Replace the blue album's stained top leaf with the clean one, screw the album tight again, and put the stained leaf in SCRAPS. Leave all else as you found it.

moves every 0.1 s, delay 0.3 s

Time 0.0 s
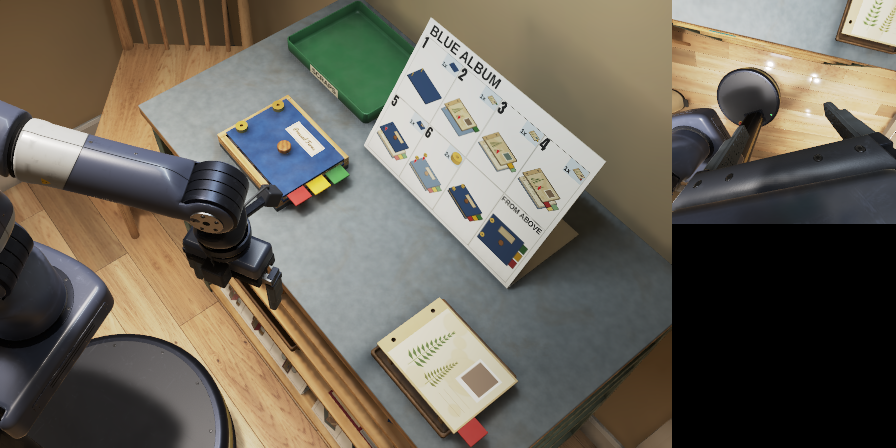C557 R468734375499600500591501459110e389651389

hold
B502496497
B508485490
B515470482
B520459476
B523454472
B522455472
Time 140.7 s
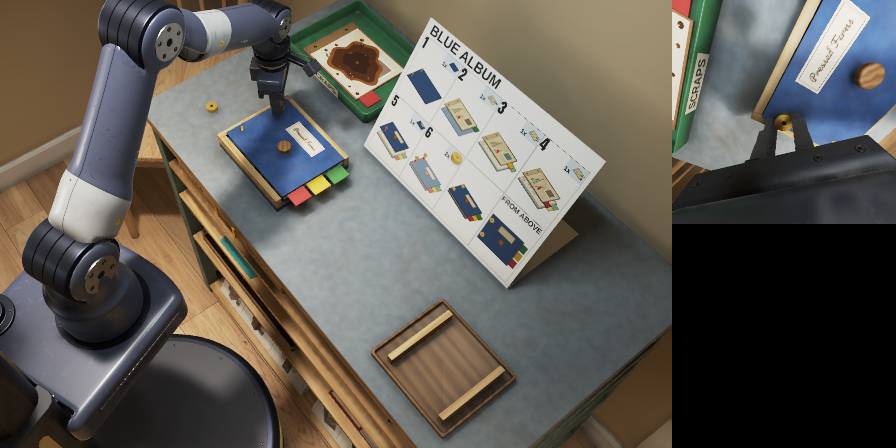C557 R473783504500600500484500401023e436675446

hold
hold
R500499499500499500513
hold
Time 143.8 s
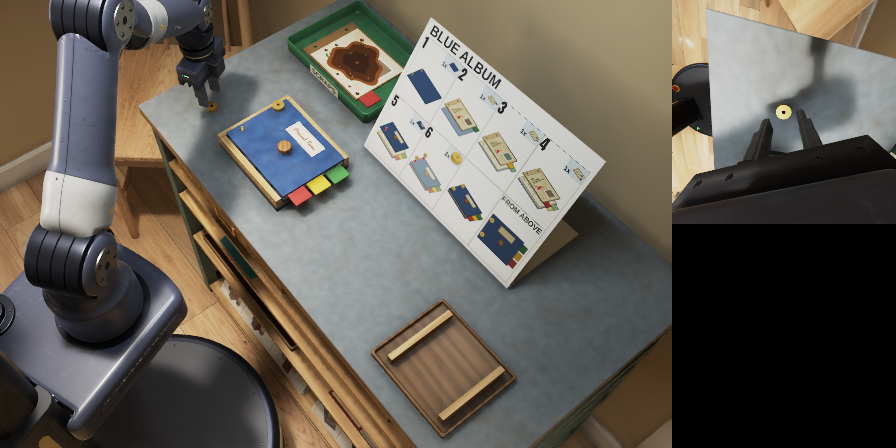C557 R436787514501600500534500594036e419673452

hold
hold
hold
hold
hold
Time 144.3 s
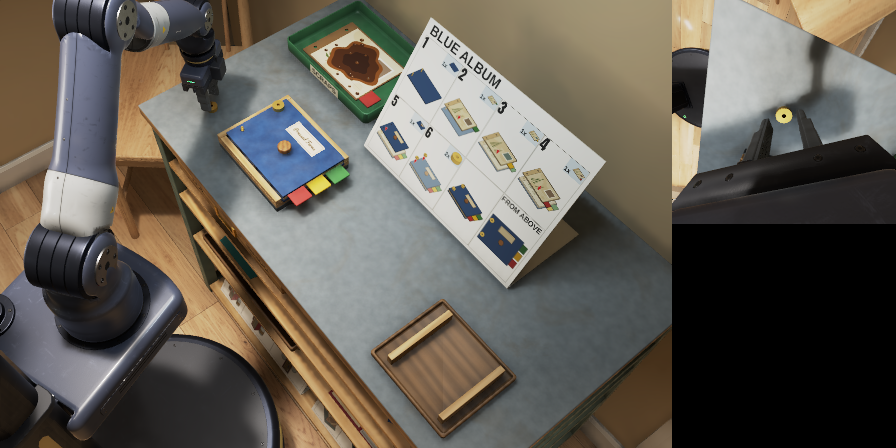C557 R436789514500600500524500597036e419675453

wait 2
R501506499
R501512499
R500514499
R500511499
hold
R500501498
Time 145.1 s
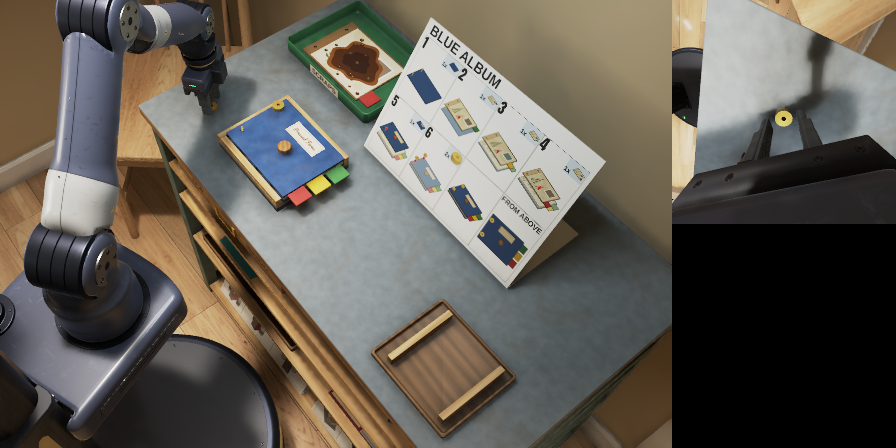C557 R436793514500600500524500597036e420676454

hold
R500499499500500501476
hold
hold
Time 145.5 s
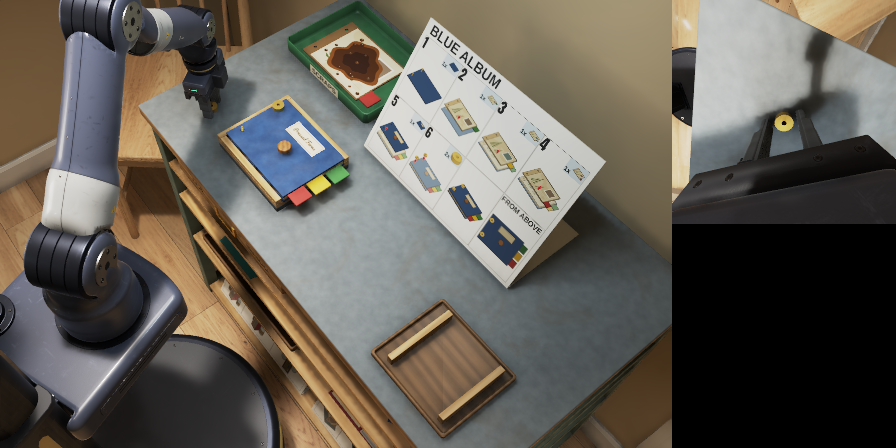C557 R436795514500600500524500597036e420677455

hold
hold
hold
hold
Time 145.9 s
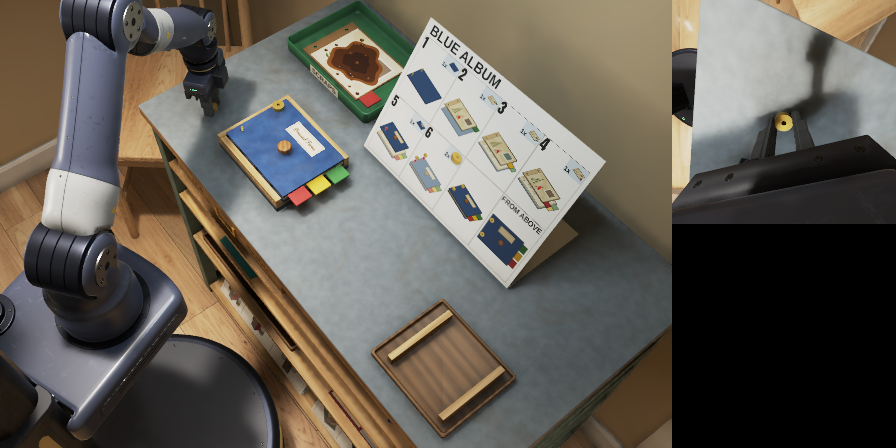C557 R436795514500600500524500597024e420677455

hold
R500491499501499500500
R500481499501497500500
R500472498500492500500
R501468498500487500500
R503470494500481500500
R506477489500475499500
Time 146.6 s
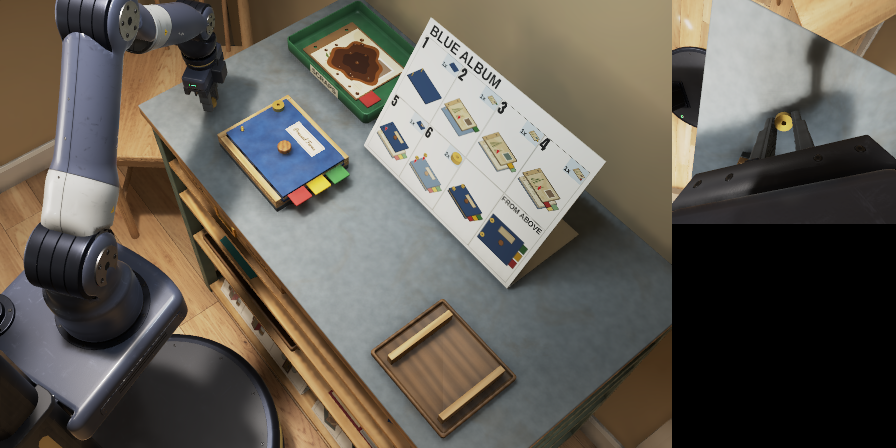C557 R436790514500600500521500598024e420675453

R512487481500470499500
R517494472499468500500
R520498466499468500500
R522500463500469500500
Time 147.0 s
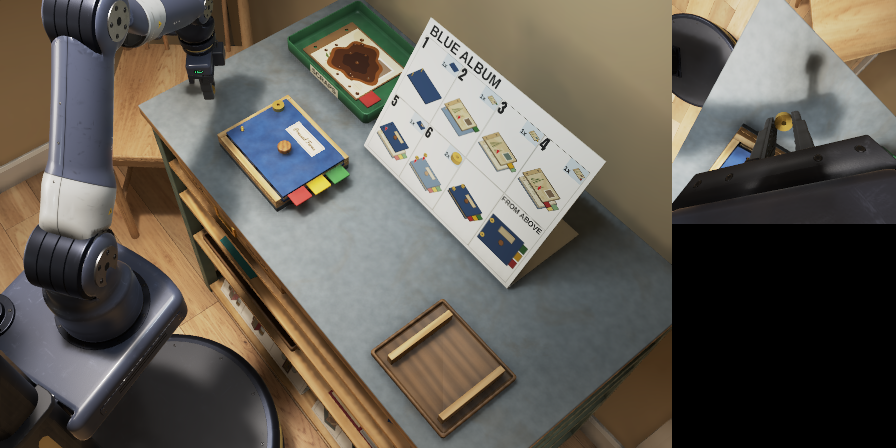C557 R438779511500600501489499599024e419669447

R520500466500474500500
R517500472500479499500
R512500479500486499500
R509500485500491500500
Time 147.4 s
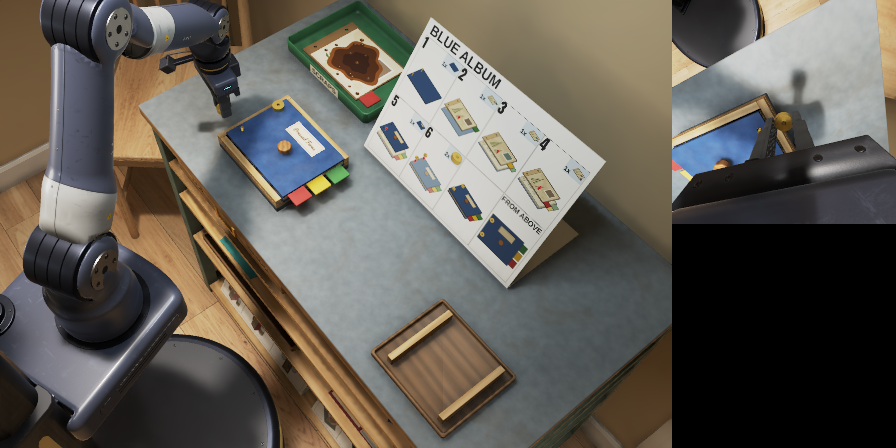C557 R446778497499600500445500584024e422664439

R504500492
hold
R500499499
hold
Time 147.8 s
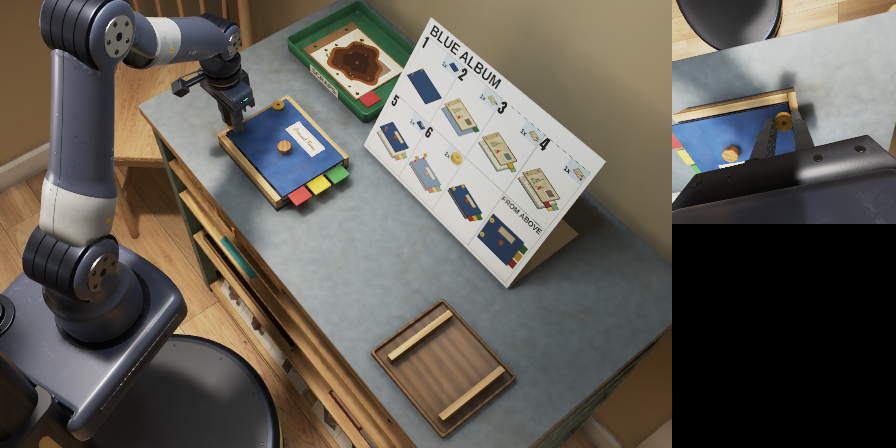C557 R451779489499600500430500572024e424662434

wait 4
R503500501
R507500502
R508501503
R507502503
R505503502
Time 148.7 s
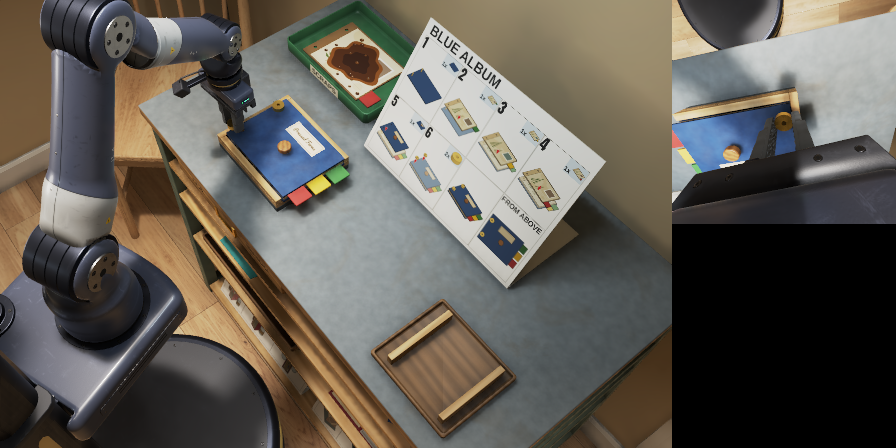C557 R452779489499600500430500572024e424662434

R503502501
R501503500
R500503499
R500504499
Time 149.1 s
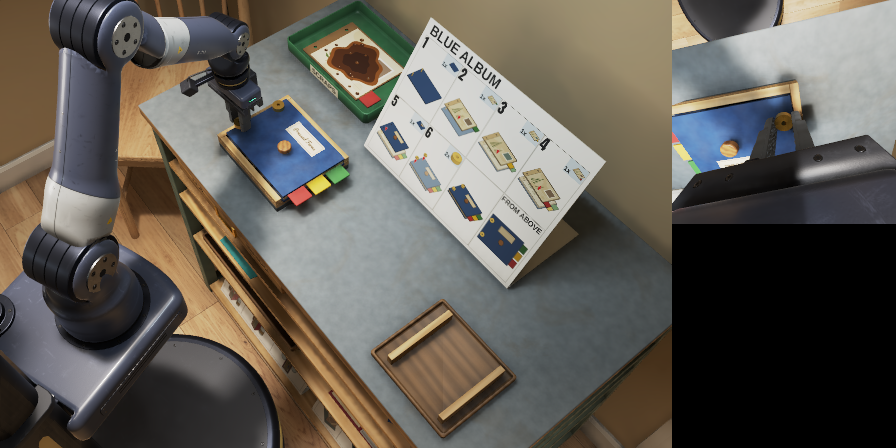C557 R455780490499600500430500572024e426664435

R500503499
R500503499
R500503499
hold
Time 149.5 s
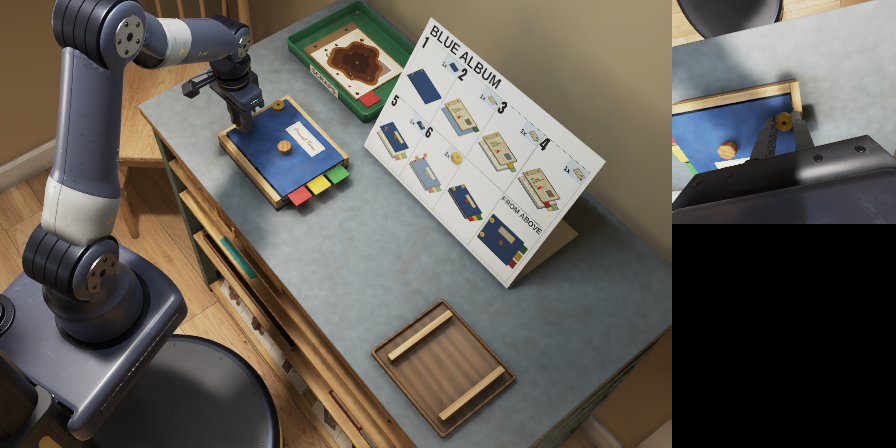C557 R455781491499600500430500572024e427664436

hold
R500500499500524500500
R500501499500549500500
R500501499500559500500
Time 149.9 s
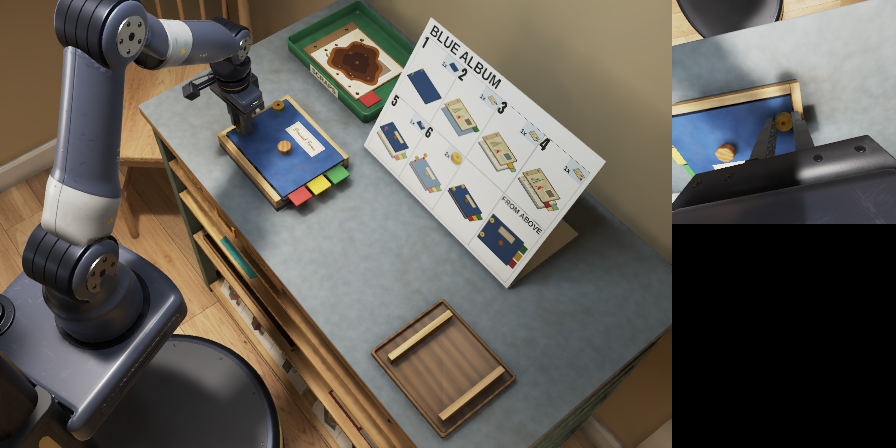C557 R455782490499600500430500572024e427665437

R500500499500560500500
R500500499501560500500
R500500500501559500500
R500500500500560501500
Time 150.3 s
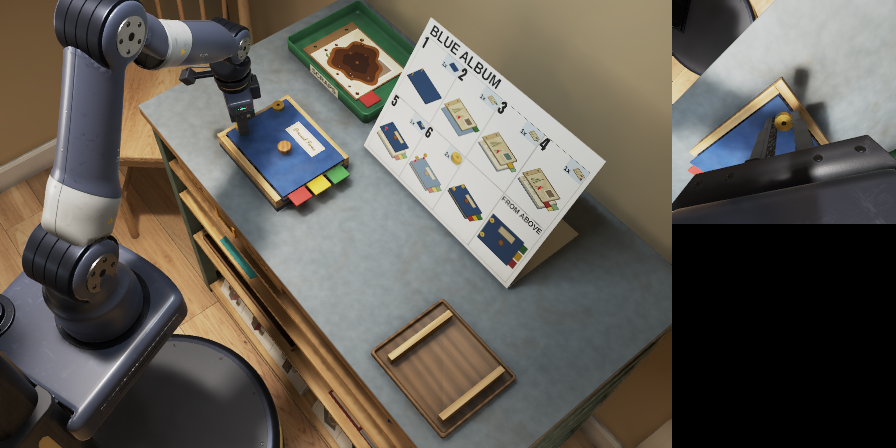C557 R455782490500600500480500598024e427665437

R500500500501560501500
R500500500501560500500
R500500500500559500500
R500500500500559501500
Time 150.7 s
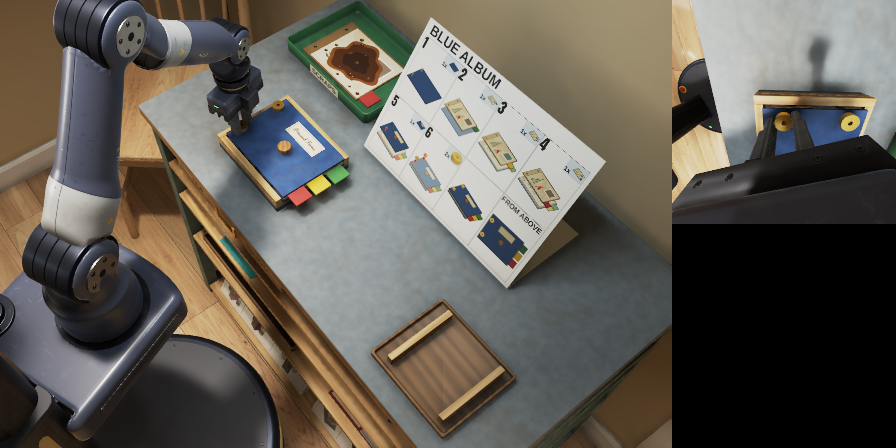C557 R455782490500600500564500577024e427665437

R500500500501559500500
R500500500501559500500
R500500500501560501500
R500500499501560501500
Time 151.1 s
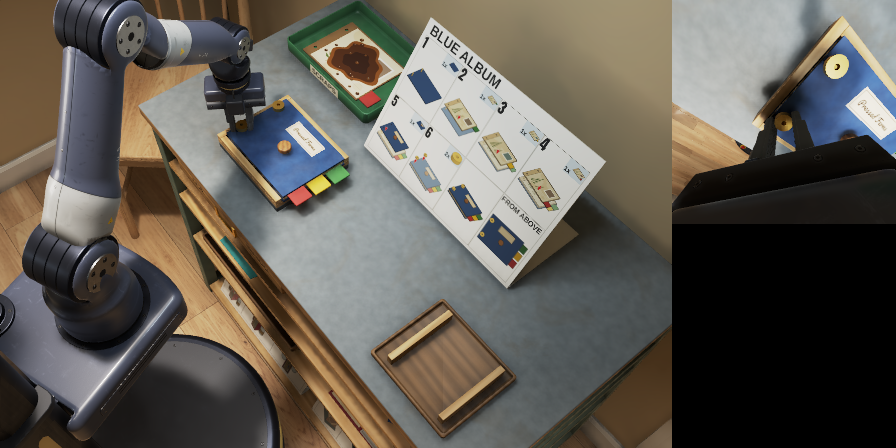C557 R455783490500600499600500498024e427665437

R501500499501560501500
R501500499501560501500
R501500499501559500500
R500500499501559500500
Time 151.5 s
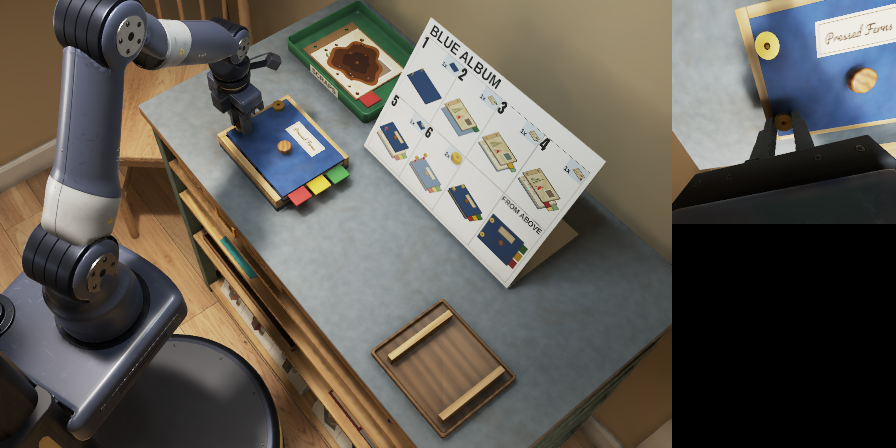C557 R455783490500600500561500421024e427665437

R500500499501559500500
R500500499501560501500
R500500499501559501500
R500500499500560500500
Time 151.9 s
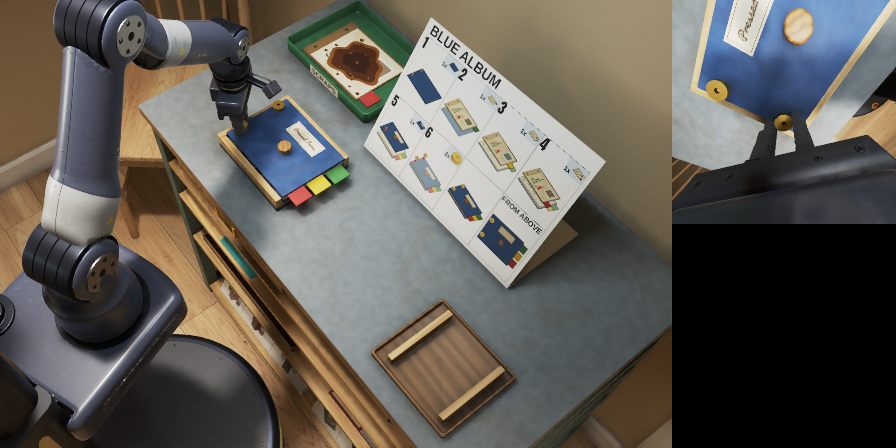C557 R455783491500600500477500403024e427665437

R500500499500556500510
R500500498500535500508
hold
hold
